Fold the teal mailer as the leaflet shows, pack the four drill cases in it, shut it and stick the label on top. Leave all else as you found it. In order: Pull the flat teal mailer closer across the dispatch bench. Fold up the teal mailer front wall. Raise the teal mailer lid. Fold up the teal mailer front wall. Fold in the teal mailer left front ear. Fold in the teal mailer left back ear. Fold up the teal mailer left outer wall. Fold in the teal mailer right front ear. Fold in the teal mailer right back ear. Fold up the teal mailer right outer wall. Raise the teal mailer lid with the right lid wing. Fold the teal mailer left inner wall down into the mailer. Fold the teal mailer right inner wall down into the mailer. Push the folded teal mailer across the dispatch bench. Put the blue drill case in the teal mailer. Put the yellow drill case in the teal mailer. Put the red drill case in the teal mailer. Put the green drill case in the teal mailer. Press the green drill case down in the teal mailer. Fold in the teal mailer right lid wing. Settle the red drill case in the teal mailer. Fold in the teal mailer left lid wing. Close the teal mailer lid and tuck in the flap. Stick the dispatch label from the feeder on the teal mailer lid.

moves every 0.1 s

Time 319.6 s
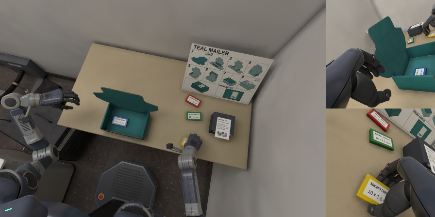C571 R537754287501600502547498588048t515509624i521572626m504571625r488571621l472569609e538701185 L389710327552585500420549467036t515479624i521428625m504428625r487427622l473425609e355730267

R500485500i500492498m500494499e504492501
R499472499t500518498l500498500e508485502
R499462499e511481503
R499457499
R499459499
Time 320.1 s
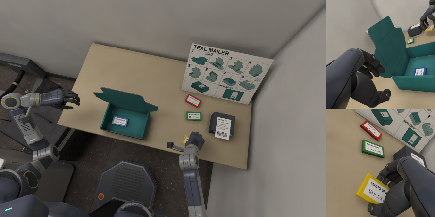C571 R537738287501600503547497588047t515510624i521572625m504572626r488572622l472567609e542693185 L389710327552585500420549467036t515479624i521428625m504428625r487427622l473425609e355730267

R499475499
hold
hold
hold
hold
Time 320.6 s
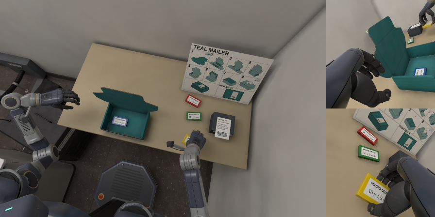C571 R537732287501600502547497588047t515510624i521572625m504572626r488572622l472567609e544690186 L389710327552585500420549467036t515479624i521428625m504428625r487427622l473425609e355730267

R477496503500498500500
R454493508500496500500e508501526
R446493510500495499500t499517499m500493498r500498499
R446493509500494499500
R446493509500494500500
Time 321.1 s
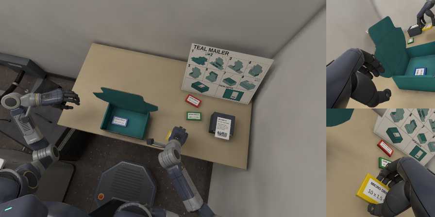C571 R513729292501600503539497592047t515510625i521572625m504571626r487572621l472567609e547692200 L389710327552585500420549467036t515479624i521428625m504428625r487427622l473425609e355730267

R447494510500495500500e502504553
R447495511500495500500e498502559
R448495512500494500500e492503561
R448497515500494501500e485503561
R449499519500495501500e479502561
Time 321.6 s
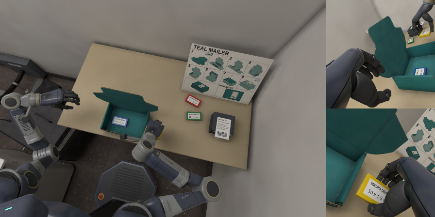C571 R484727300501600503530497595047t515510625i521572625m504571626r487572621l472567609e544694232 L389710327552585500419549467036t515479624i521428625m504428625r487427622l473425609e355730267

R451502523500495500500e474502557
R454505524500494500500e471502549
R461515522500495500500e474505535
R470526518500497500500e478510521
R480534512e484514509
